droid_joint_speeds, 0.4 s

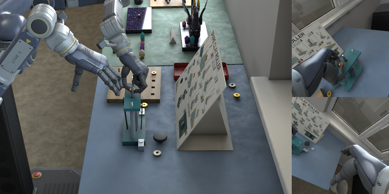R joints 93 93 -40 90 95 -103 1, 361 -471 386, 0 0 -100, 100 0 0, 96, tips 15 -12 123, 21 106 124, 4 106 125, -13 107 122, -28 104 102. L joints 6 88 -90 93 59 -58 72, 441 -166 163, -11 -26 -96, -87 49 -3, 7, tips 18 -31 106, 19 -61 108, 6 -45 63, -10 -43 56, -22 -42 51. Torso joints 544. Base. Camera 531 -1569 1100, -3 83 -56, 100 1 -3

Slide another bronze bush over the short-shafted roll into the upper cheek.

[0.00, 0.00, 0.00, 0.00, 0.00, 0.00, 0.00, 0.00, 0.000, 0.000, 0.000, 0.000, 0.000, 0.000, 0.000, 0.000, 0.000, 0.000, 0.000, 0.000, 0.000, 0.000, 0.000, 0.01, 0.01, 0.02, 0.00, 0.02, -0.01, -0.01, 0.96, -0.002, 0.008, 0.002, -0.003, -0.008, 0.003, 0.000, 0.000, 0.000, 0.000, 0.000, 0.000, 0.000, 0.000, 0.000, 0.000, 0.000, 0.000, 0.000]
